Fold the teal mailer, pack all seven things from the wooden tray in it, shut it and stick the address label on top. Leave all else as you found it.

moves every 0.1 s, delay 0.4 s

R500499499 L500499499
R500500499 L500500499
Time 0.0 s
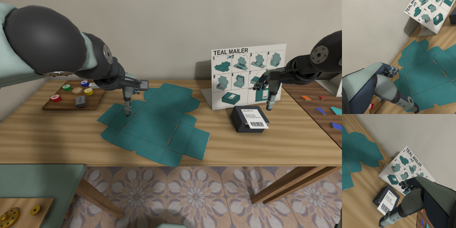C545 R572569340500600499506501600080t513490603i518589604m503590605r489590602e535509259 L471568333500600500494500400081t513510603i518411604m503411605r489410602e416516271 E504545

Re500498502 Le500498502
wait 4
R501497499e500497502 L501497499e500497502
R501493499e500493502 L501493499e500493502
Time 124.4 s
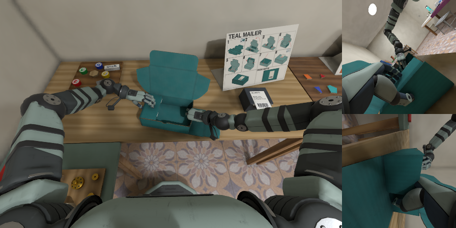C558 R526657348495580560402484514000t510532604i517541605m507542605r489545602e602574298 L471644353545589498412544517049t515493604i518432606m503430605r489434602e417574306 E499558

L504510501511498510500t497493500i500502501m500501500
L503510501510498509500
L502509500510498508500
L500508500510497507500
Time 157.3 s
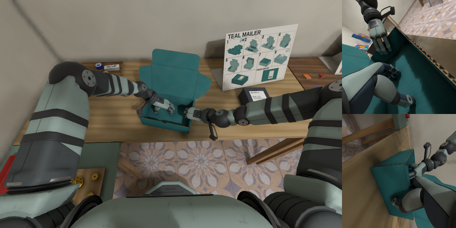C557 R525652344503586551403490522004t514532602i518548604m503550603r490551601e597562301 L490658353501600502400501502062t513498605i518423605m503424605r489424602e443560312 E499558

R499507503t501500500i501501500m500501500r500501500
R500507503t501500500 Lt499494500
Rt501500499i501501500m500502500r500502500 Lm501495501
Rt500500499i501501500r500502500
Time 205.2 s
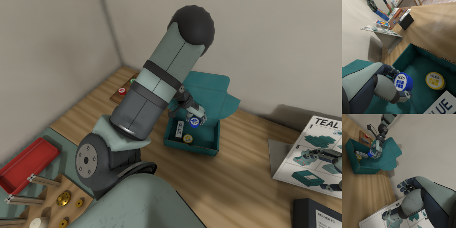C554 R600602277495597526479474594066t512500605i518579606m503578605r489579603e603545173 L528646340501600500403501523038t512486605i518435606m504437605r490442602e510537326 E548554

L499506499t501500500i500500501m500501500
Lt500501500i500499500m500499500r500499500
hold
Lt500501500i500499499m500498500r500498500
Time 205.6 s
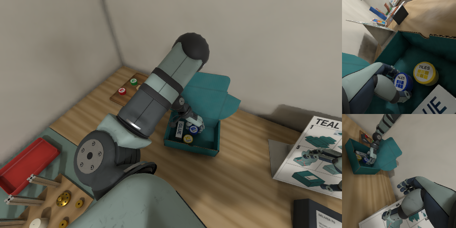C554 R600602277495597526479474594066t512500605i518579606m503578605r489579603e603545173 L528658340501600500403501523038t513487605i518435606m504437605r490442602e511550332 E548554

Lm500498500r500498500
Lt500505500i500495500m500495500r500494500
Lt500507500i500493500m500492500r500489500
Lt500505500i500495500r500489500
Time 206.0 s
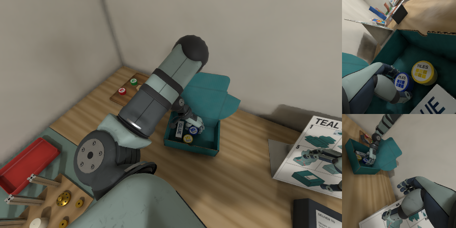C554 R600602277495597526479474594066t512500605i518579606m503578605r489579603e603545173 L528658340501600500403501523041t513488605i518433606m504436605r490440602e511550332 E548554

hold
hold
hold
hold
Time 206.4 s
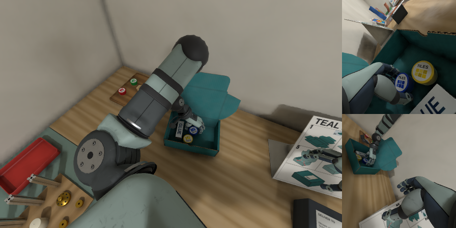C554 R600602277495597526479474594066t512500605i518579606m503578605r489579603e603545173 L528658340501600500403501523054t513494605i518427605m504428605r490429602e511550332 E548554

hold
L498500500
hold
L499500500
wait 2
L499476499
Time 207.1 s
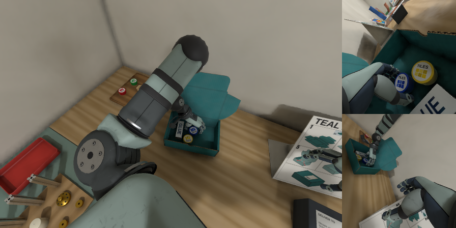C554 R600602277495597526479474594066t512500605i518579606m503578605r489579603e603545173 L528658340501600500403501523055t513494605i518427605m504427605r490427602e511550332 E548554

L499454500
L497447499e495458478
L492451500e492463479
L478462505500499500500e484473491
L463475510e476483504
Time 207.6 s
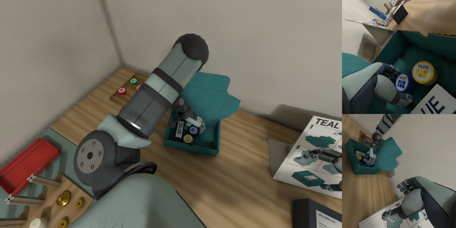C554 R600602277495597526479474594066t512500605i518579606m503578605r489579603e603545173 L528651340501600500403501523055t513494605i518427605m504427605r490427602e510541328 E548554

L453483513499498500500e471489511
L450487514499498500500e469493513
L449488514500498500500e461491513
L450490515500498500500m500499500r500499500e456491512
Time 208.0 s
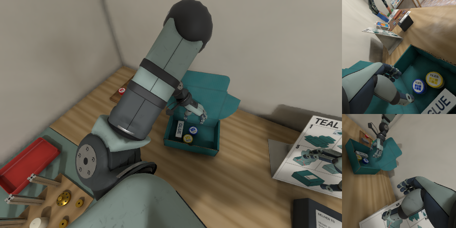C554 R600602277495596526479474594066t512500605i518579606m503578605r489579603e603545174 L519631343500600500402500522055t513494605i518427605m504427605r490427602e502528324 E548554

L453494517500498500500
L456498521500498500500
L458503525500498500500
L460507528500497500500
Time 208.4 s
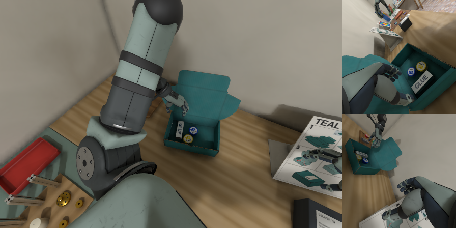C554 R600602277495597526479474594066t512500605i518579606m503578605r489579603e603545173 L500626348501600500402501519055t513494605i518427605m504427605r490427602e486524329 E548554

L461512531500497500500
L463515532501498500500
L464518534501498500500
L466519535500498501500
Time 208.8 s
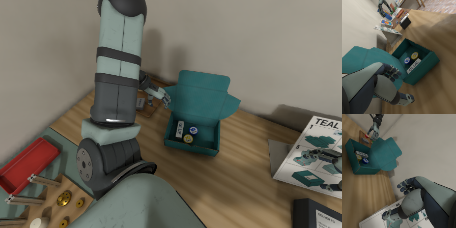C554 R600602277495597526479474594066t512500605i518579606m503578605r489579603e603545173 L478627359501600499401501515056t513494605i518427605m504426605r490426602e470529336 E548554

L466520536500497501500
L468518534
L479511520501499500500
L493502506
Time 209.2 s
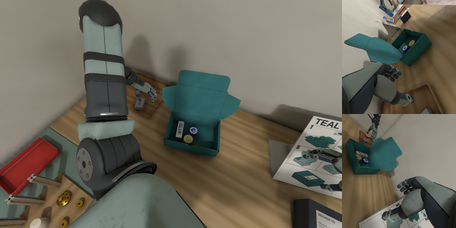C554 R601602277495597526479474594066t512500605i518579606m503578605r489579603e603545173 L463635374501600499401501512056t513494605i518427605m504426605r490426602e453541342 E548554

hold
hold
L500499499
hold
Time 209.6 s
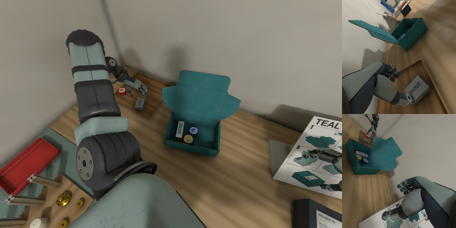C554 R601601277495597526479474594066t512500605i518579606m503578605r489579603e604545173 L454640384501600499400501510056t513494605i518427605m504426605r490426602e442553342 E548554

L502511498
L508529497
L510537497t500498500i500503500m500503500r500503500
L506533498t500495500i500507500m500507500r500507500
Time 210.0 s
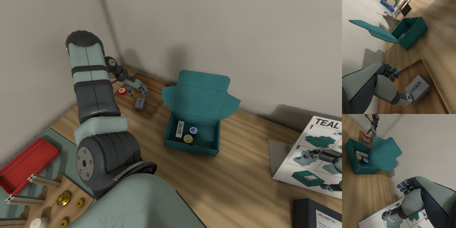C554 R601602277495597526479474594066t512500605i518579606m503578605r489579603e603545173 L454640384501600500400501510056t513494605i518427605m504426605r490426602e442552343 E548554

L502522498t500492500i500510500m500510500r500510500
L499512497t499488500i500510500m500511500r500510500
L499506500t500496500i500501500m500501500r500505500
L499501500t500493499i500503499m500499499r500502500
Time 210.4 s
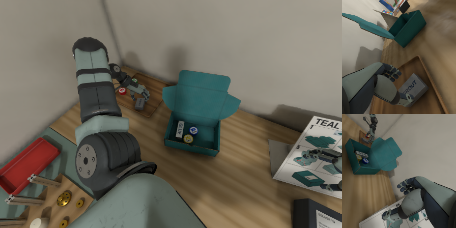C554 R601602277495597526479474594066t512500605i518579606m503578605r489579603e603545173 L457652383501600499401501510053t513494605i518429605m504428605r490428602e443561345 E548554

L499501499t500491499m500499499
L500501499t500488498i499507499m500503499
Lt500487498i499508499m500504500r500502499
Lt500486498m500504500r500503499
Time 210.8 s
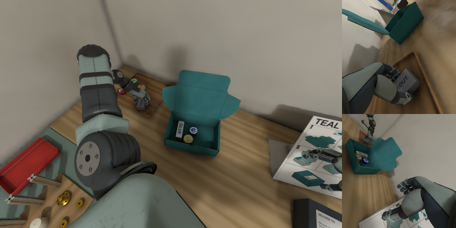C554 R601602277495597526479474594066t512500605i518579606m503578605r489579603e603545173 L457657383501600500401501510043t513490605i518435605m504435605r490436603e442563345 E548554

Lt501485498i500508499m500504500
Lr500502500
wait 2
L500478498
L502456495
L509451485
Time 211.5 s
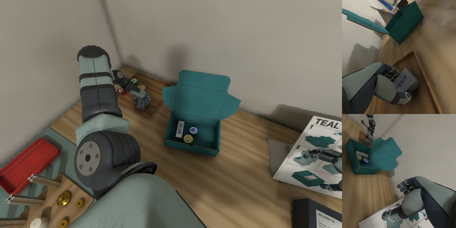C554 R601602277495597526479474594066t512500605i518579606m503578605r489579603e604545174 L457657384501600500401501510041t513489604i518436605m504436605r489436602e442563346 E548554

L514457473500501500500
L518465465
L522470462500501500500e533461487
L527475462500502500500e527462482
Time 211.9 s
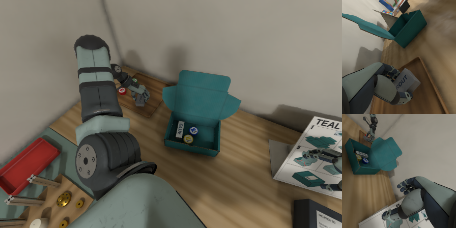C554 R601602277495597526479474594066t512500605i518579606m503578605r489579603e604545173 L460641379501600500401501510041t513489604i518436605m504436605r489436602e448551344 E548554

L531481463e526468482
L535487466499502500500t499485498m500504499
L540493469499503500500
L544499473499503500500
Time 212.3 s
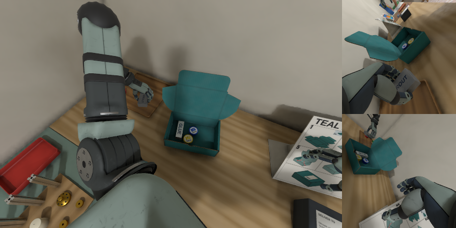C554 R600602277495597526479474594066t512500605i518579606m503578605r489579603e603545173 L470629364501600501401501512041t513489604i518436605m504436605r489436602e461533338 E548554

L546502475
L548504476500502500500
L548505476500503500500
L548505476
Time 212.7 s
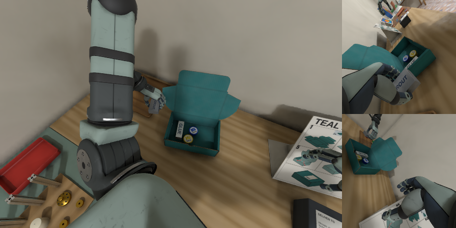C554 R601602277495597526479474594066t512500605i518579606m503578605r489579603e603545174 L486627353500600500401500515041t513489604i518436605m503436605r489436602e475525332 E548554

L547505477500502500500
L547505477
L548505477500502499500
L547505477500503499500e534507480
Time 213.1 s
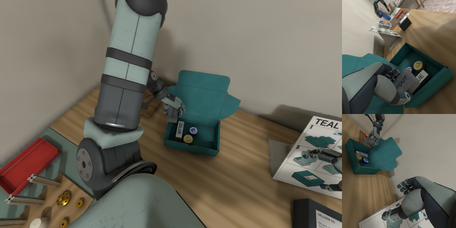C554 R600602277495597526479474594066t512500605i518579606m503578605r489579603e603545173 L510630341500600500402500519041t512489604i518436605m503436605r489436602e490523327 E548554

L544508479
L534519483500501500500
L521532489
L508543496
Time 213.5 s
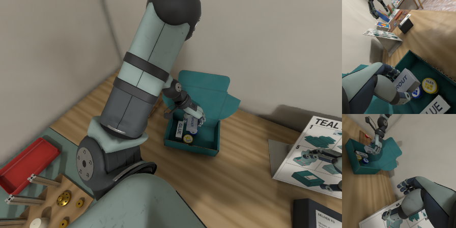C554 R600602277495597526479474594066t512500605i518579606m503578605r489579603e603545173 L529632333500600500402500522041t512489604i518436605m503436605r489436602e504525319 E548554

L501547500
L498538501
L498525500t500489499i500506499m500503499
L499511499t500496500i500502500m500501500r500501500
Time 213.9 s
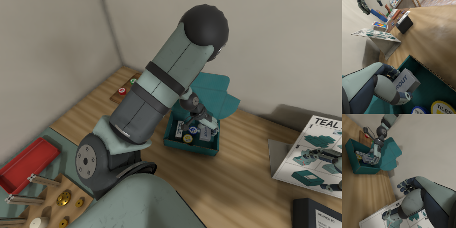C554 R600602277495596526479474594066t512500605i518579606m503578605r489579603e603545174 L540646328500600500403500523041t512489604i518436605m503436605r489436602e514536320 E548554

Lt500501500i500499500m500499500r500499500
hold
Li500499500m500499500r500498500
Lt500501500i500499500m500498500
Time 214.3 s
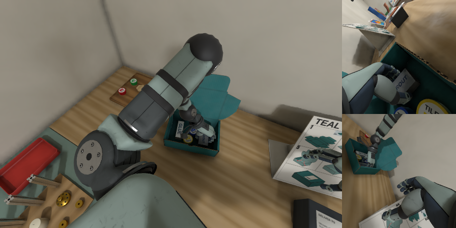C554 R600602277495597526479474594066t512500605i518579606m503578605r489579603e603545173 L540658328501600500403501523042t512490604i518436605m503436605r489436602e517546325 E548554

Lt500503500i500497500m500496500r500497500
Lt500505500i500494500m500492500r500493500
Lt500503500m500491500
Lt501500500m500493500
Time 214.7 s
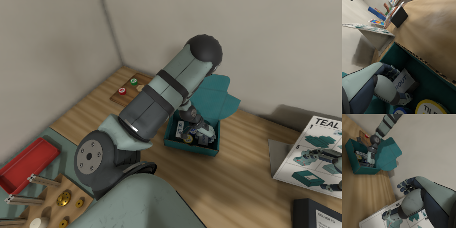C554 R600602277495597526479474594066t512500605i518579606m503578605r489579603e603545173 L540658328501600500403501523045t512491604i518434605m503434605r489434602e517546325 E548554

Lm500495500
Lt500499500i500499500
hold
Lm500500499
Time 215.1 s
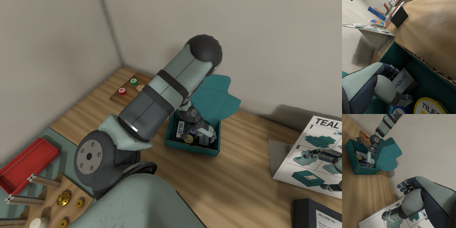C554 R600602277495597526479474594066t512500605i518579606m503578605r489579603e603545173 L540658328500600500403501523055t513494604i518429605m503426605r489427602e517546325 E548554

hold
L499495500m500501500
L499477500
L499457499m500501500
L497449499m500502500e490458476
L492451501500498500500e487461476
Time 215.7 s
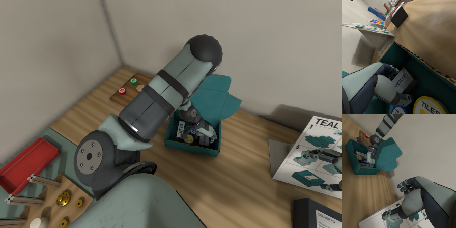C554 R600602277495597526479474594066t512500605i518579606m503578605r489579603e603545173 L540656327500600500403501523055t512494604i518428605m503426605r489427602e516546325 E548554

L479465507500492500500
L466478514500486500500
L457487518499483500500
L453490520499481500500
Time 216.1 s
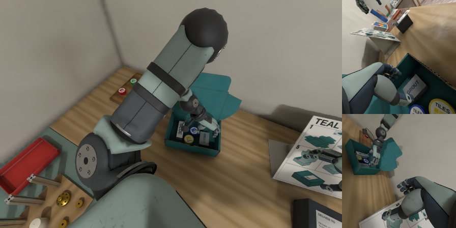C554 R600602277495596526479474594066t512500605i518579606m503578605r489579603e603545173 L539637328501600500402501521054t512494604i518428605m503427605r489427602e512528316 E548554

L451491520500480500500
L451491519500480500500
L451491519500480500500e471492507
L452491519500480501500e473494504
